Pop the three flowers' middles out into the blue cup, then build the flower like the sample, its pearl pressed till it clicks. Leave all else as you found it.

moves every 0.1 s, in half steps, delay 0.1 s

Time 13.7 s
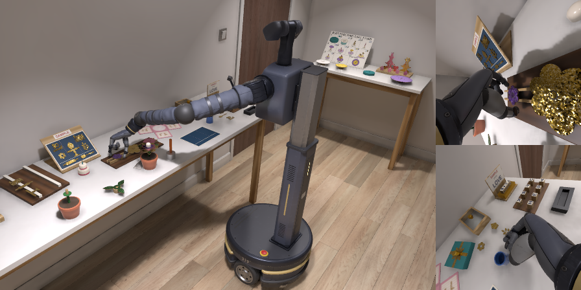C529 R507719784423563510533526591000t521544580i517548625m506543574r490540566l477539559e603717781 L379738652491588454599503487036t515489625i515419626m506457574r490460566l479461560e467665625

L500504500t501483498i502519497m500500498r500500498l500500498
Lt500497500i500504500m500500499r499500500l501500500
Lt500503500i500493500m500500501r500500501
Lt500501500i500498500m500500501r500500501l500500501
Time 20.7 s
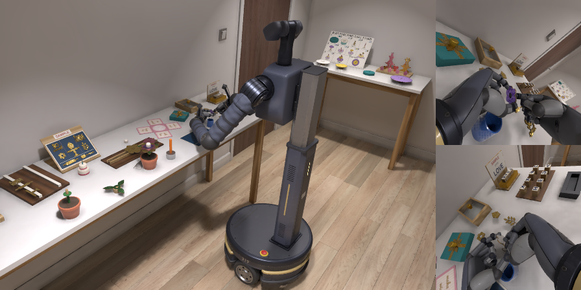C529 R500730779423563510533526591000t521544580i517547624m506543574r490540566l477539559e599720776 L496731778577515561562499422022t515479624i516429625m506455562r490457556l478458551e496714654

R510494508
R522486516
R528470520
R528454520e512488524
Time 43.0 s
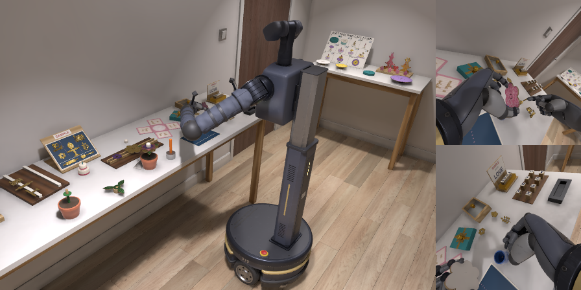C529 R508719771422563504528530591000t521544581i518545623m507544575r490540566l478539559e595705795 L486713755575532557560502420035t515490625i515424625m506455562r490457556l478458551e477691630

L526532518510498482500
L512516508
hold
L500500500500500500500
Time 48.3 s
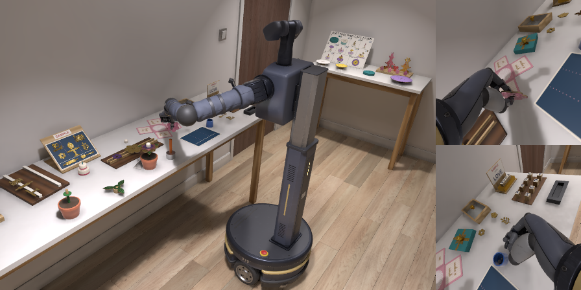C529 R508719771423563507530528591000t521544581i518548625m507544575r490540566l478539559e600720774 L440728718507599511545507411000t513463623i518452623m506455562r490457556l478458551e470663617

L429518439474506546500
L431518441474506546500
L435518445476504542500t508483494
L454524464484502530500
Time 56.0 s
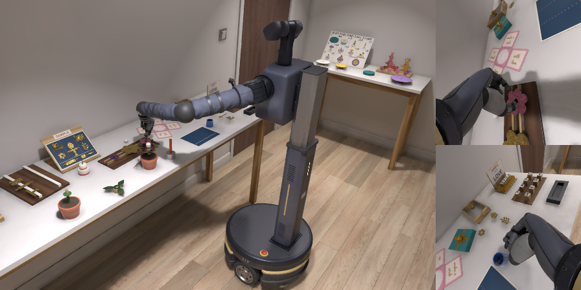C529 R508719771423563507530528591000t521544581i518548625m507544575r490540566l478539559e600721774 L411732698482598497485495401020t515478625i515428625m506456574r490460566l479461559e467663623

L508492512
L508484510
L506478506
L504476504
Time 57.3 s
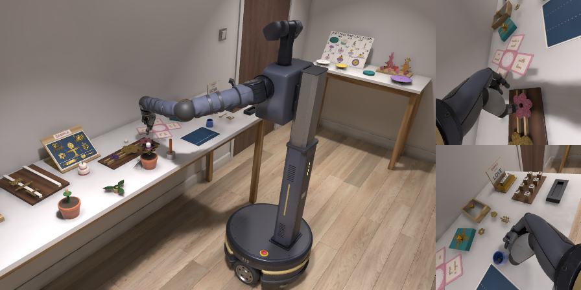C529 R508719769422563506530529591000t521544581i518548625m507544575r490540566l478539559e601721773 L412726699481598496491494401031t515485625i515420625m506456574r490460566l479461559e468660621

R502500492498498502500 L480502476494454512500t501519498i501482498
R500500498 L476504474494450512500e504478484
L476502474494450512500i500498499
L476502474494450512500
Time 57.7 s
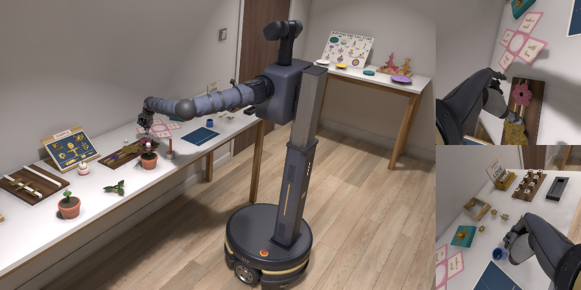C529 R509719767422562504528530591000t521544581i518548625m507544575r490540566l478539559e602722772 L408727694477596484525490404071t515512623i516394624m506456574r490460566l479461559e469656617

L476502474494450512500
L474502474494450512500
L474502474494448512500
L474502474492448514500
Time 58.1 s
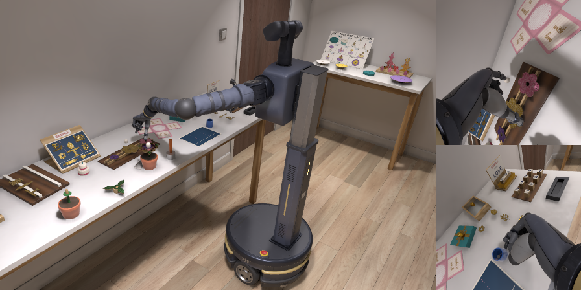C529 R509719768422562504528530591000t521544581i518548625m507544575r490540566l478539559e602722772 L402727687477593471559489420072t515512623i515395623m506456574r490460566l479461559e468656617

L474502474492450514500
L474504474494450512500
L474504472494450512500
L474504472492450512500
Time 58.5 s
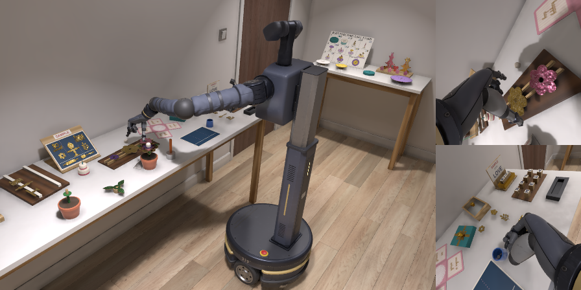C529 R509719768422562504528530591000t521544581i518548625m507544575r490540566l478539559e602722772 L397728681483589458586493450072t515512623i515395623m506456574r490460566l479461559e466658623

L476502476492454510500e490506544
L480502480494460510500e492504540
L484500486496472508500
L492502490496482504500
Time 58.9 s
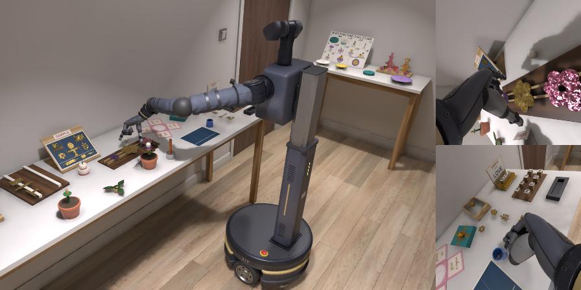C529 R509719768422562504528530591000t521544581i518548625m507544575r490540566l478539559e602721772 L392728674492586449599499483072t515512623i515395623m506456574r490460566l479461559e464660632

L496500494498490502500
hold
hold
hold
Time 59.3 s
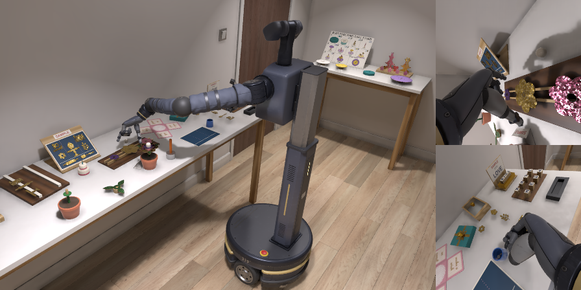C529 R509719768422562504528530591000t521544581i518548625m507544575r490540566l478539559e602721772 L391728673495585447600500492072t515512623i515395623m506456574r490460566l479461559e464661635

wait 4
L500514500t500496501i500503501
L500532500
L502540500i500503501
L502538502500502502500i500501501
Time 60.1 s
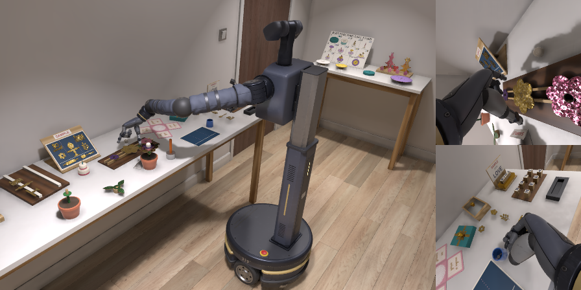C529 R509719768422562504528530591000t521544581i518548625m507544575r490540566l478539559e602721772 L391732673495585447600500492067t516509624i515397624m506456574r490460566l479461559e464663636

L500532502
L500524498500500500500
L500512500
hold
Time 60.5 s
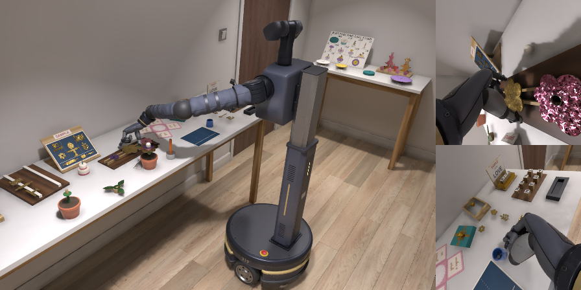C529 R509719768422562504528530591000t521544581i518548625m507544575r490540566l478539559e602721772 L391739673494585447600501491066t516508624i515398625m506456574r490460566l479461559e464666637

hold
hold
Lt500494500i500505500
hold
Lt500494500i500505500
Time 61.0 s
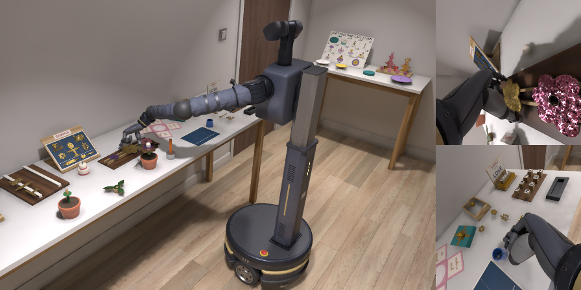C529 R509719768422562504528530591000t521544581i518548625m507544575r490540566l478539559e602721772 L391739673494585447600501491061t516505624i515402625m506456574r490460566l479461559e464666638

Lt500494500i500506500
Lt499494500i500506500
Lt499494500i500506500
Lt500498500i500501500
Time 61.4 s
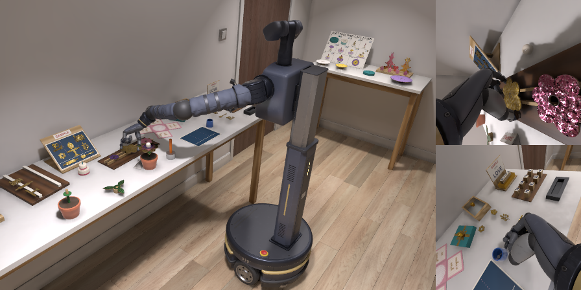C529 R509719768422562504528530591000t521544581i518548625m507544575r490540566l478539559e602721772 L391739673494585447600501491051t515499624i515408625m506456574r490460566l479461559e464666638

Lt500491501i500509501m500500499r500500499
Lt501482500i501518500m500500497r500500497l500500498
Lt501476499i501524499l501500497
Lm500500497r500500497
Lt501477498m500500497r500500497l501499497
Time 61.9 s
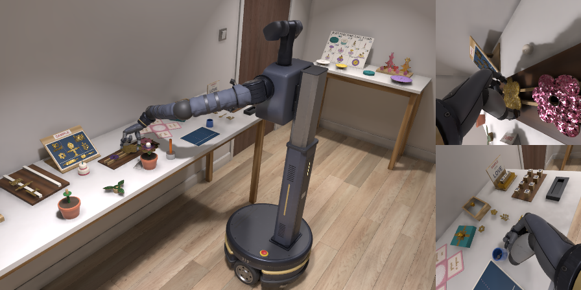C529 R509719768422562504528530591000t521544581i518548625m507544575r490540566l478539559e602721772 L391739673494585447600501491046t515495625i515411625m506456571r490460563l479461557e464666638

Lm500500497
Lm500500497r500500497l500500498
Lm500500497l500500498
R504496498502504502500 L502492502m500500497r500499497l500500498
R510490496506510504500e500510472 L506474504
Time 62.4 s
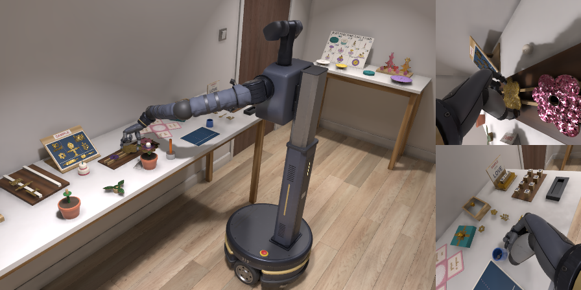C529 R509719768422562504529530591000t521544581i518548625m507544575r490540566l478539559e602721772 L391739673494585447600501491045t515494624i515411625m506456566r490460559l479460553e464666638

R516480492512518506500e499520448 L522464518508504492500m500499497r500499498l500499498
R526472490518526508500e497524430 L546468536522510480500
R528470488524532510500e497522420 L563474551532514472500
R524476488524536512500e497518418 L575480561536518468500r499499499l500499499
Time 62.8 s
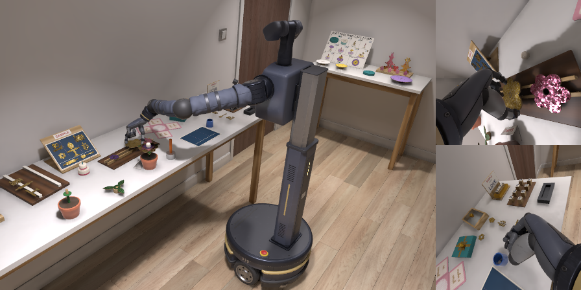C529 R513714767421556523541522588000t521544581i518548625m507544575r490540566l478539559e602725762 L398733679500590457599493485046t515494624i515411625m506455563r490459557l478459551e464663633

R508500488518528510500e505514422 L581482569538520466500
R488534490510514504500e515510434 L581484571540518464500
R476546492e506504462 L581484571540518464500
R470532494 L581486571540518464500
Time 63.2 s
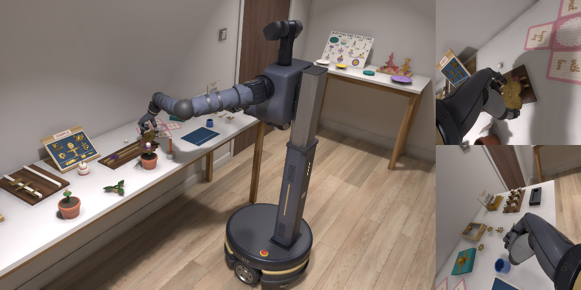C529 R514717765423549542555515582000t521544581i518548625m507544575r490540566l478539559e603728746 L416729695520597483591476467046t515494624i515411625m506455563r490458556l478458551e466661625

R476514494 L581486571540518464500e504504490
L581486571540520464500e504510494
R498500500 L581488571540520464500e504518500
L581488573540518464500e502524508
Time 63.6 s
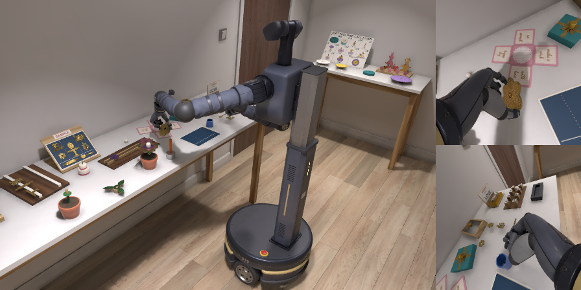C529 R510720764423548542555515582000t521544581i518548625m507544575r490540566l478539559e601728744 L432726710540591504579467448046t515494624i515411625m506455563r490458556l478458551e467662623

L581488573538518464500
L581490573538518464500
L581492573540518464500
L581492573540518464500
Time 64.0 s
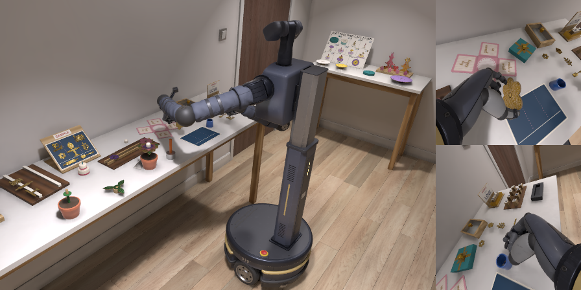C529 R510720764423549542554515582000t521544581i518548625m507544575r490540566l478539559e601728744 L454723728567571523559468426046t515494624i515411625m506455563r490458556l478458551e468668626

L581490573540518466500
L581492575540518466500
L583492575538518464500e523568558
L583492575538518464500t500478498r500499500e529570568
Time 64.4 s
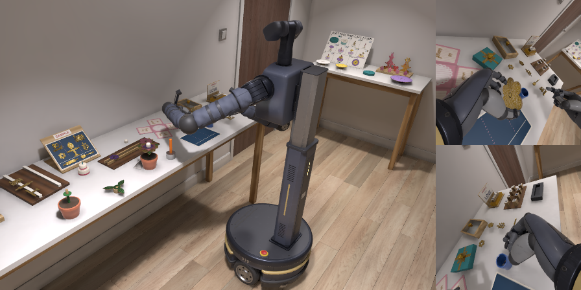C529 R510719764423549542554515582000t521544581i518548625m507544575r490540566l478539559e601728744 L472720745586542529540480411046t515494624i515411625m506455563r490458556l478458551e471682635

L579494571536516468500e537570572
L573498565534516470500e543566574
L552508547524512478500e537548562
L524524520510504490500e524528534
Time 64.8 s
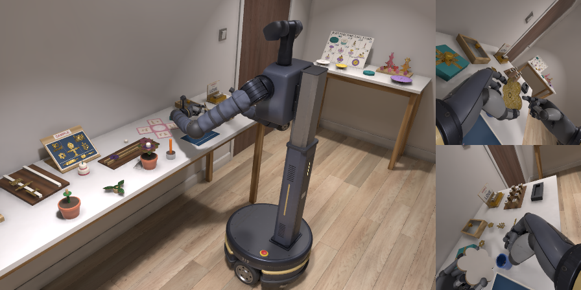C529 R510720764423549542554515582000t521544581i518548625m507544575r490540566l478539559e601728744 L489718760596513525525497403046t514494624i515411625m506455563r490457556l478458551e478697651

L506526504e512512512
hold
L500504498500500500500
L500500500
